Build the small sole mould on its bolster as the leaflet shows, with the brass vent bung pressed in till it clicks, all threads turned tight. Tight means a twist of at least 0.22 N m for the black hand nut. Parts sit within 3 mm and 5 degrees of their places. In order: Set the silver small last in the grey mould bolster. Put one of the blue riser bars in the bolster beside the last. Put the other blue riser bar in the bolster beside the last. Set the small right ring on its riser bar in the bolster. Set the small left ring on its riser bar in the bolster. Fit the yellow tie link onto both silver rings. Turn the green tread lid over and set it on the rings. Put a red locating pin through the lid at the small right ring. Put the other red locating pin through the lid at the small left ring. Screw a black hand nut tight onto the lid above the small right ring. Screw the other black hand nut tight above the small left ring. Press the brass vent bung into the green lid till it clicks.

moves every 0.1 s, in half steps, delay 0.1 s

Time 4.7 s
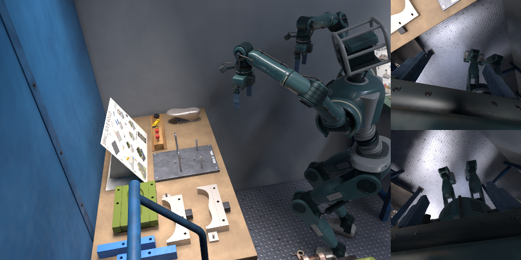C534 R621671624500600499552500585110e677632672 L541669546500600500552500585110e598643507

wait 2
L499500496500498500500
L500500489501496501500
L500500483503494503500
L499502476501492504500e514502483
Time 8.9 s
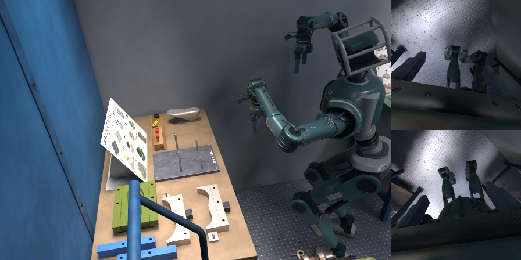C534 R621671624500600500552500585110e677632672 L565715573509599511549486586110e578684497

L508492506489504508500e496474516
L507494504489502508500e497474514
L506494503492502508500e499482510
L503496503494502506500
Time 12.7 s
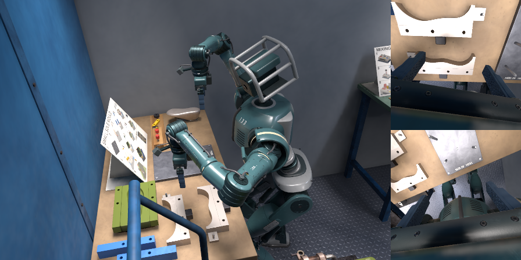C534 R498671555500600500504500600110e524632625 L476713486500600500503500600110e520677428

hold
hold
hold
R491498528500498503500
R480498559500498506494
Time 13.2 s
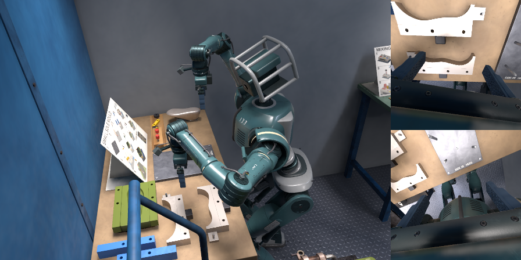C534 R499671555500600500504500600110e524632625 L476712486500600500504500600110e520677428

R470504589500498506500e511520571
R466510605500496506493e515528583
R464516612501496507500e515538589
R464526615501498507497e515544586
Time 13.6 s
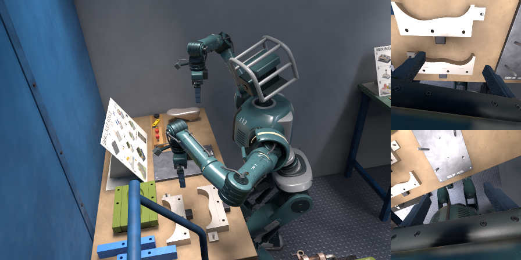C534 R493672573496600499501501600101e526636639 L476713486500600500504500600110e520677428

R467534612501498507500e520550585
R467540609500496506497e521556578
R469546607500496506500e524560572
R469550605501498507500e525562568
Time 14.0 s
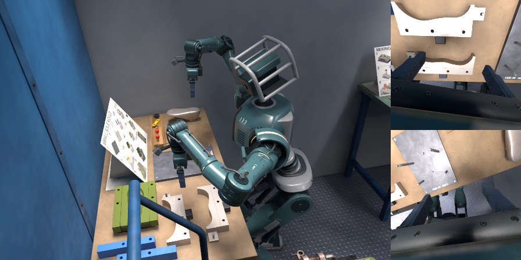C534 R485680600491600499498501600095e531651662 L476713486500600500504500600110e520677428

R470556603501498507500e525566562
R470562600501498504495e527568555
R472568596501498504500e530568550
R473570592500498506500e531566542
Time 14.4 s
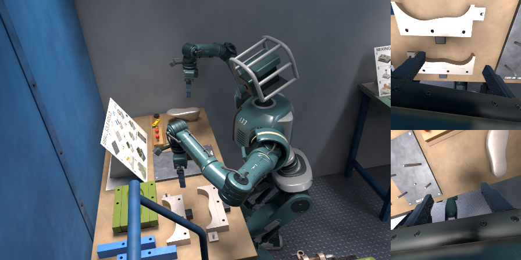C534 R479691620487599499497501600090e536662672 L476713486500600500504500600110e520677428

R473576589501498507500
R474582585501498507500
R476586578500498506500
R479588572500498506497
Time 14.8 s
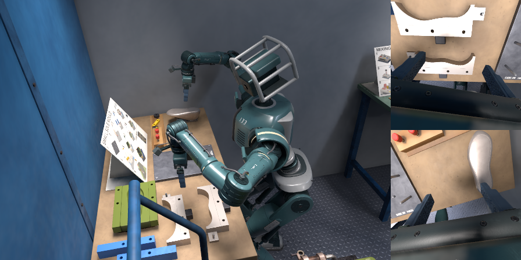C534 R473708640482598499495500600090e543677680 L476713486500600500504500600110e520677428

R482584561501498504497
R484576549501498504500
R489568540499498504500
R491558531499498504500
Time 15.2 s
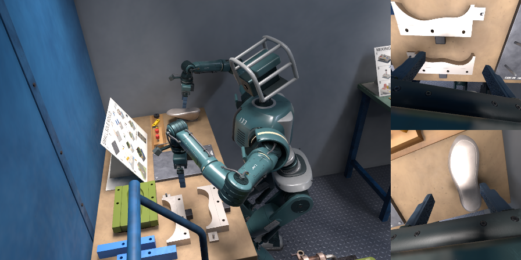C534 R469726653479598499493500600087e548687684 L476712486500600500504500600110e520677428

R496534518
hold
hold
hold
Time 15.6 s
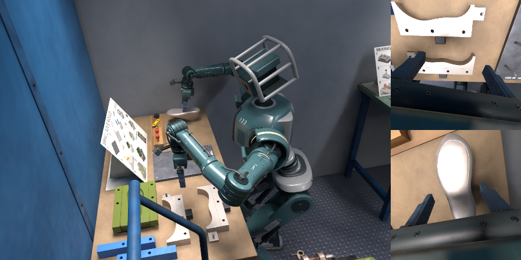C534 R468735658478597498492500600087e551691685 L476712486500600500504500600110e520677428

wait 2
R499524501
R499550504501502499497
R500562503
R500558500
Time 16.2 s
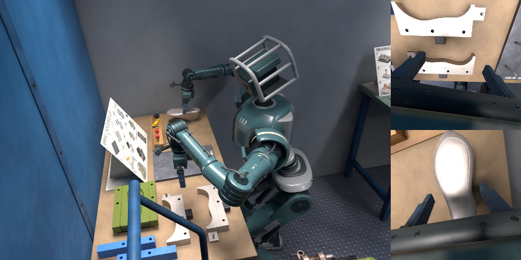C534 R468740658478598498493500600085e551692685 L476713486500600500504500600110e520677428

R500548500
R501532501
R500516500
hold
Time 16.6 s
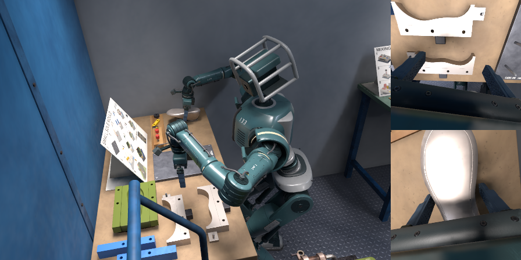C534 R468750658478598499493500600084e551694685 L476712486500600500504500600110e520677428

R500500500
R501500501500500500460
R500500500500500500460
R500500500500500500460
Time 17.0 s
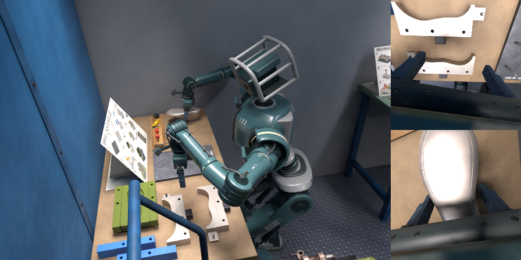C534 R468751658478598499493500600081e551694685 L476713486500600500504500600110e520677428

R500500500500500500460
R500500500500500500460
R500500500500500500490
R500500500500500500490
